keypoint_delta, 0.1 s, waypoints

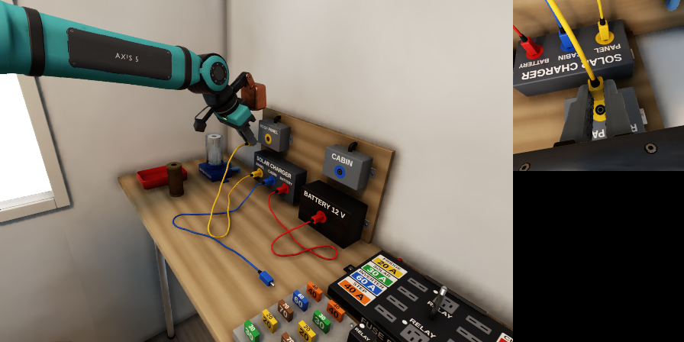R -9 263 758, 46 81 37, -63 0 78, 13. Camera 436, 1 43 90, 100 -3 0

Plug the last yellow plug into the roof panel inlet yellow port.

R516496510497499504515499485
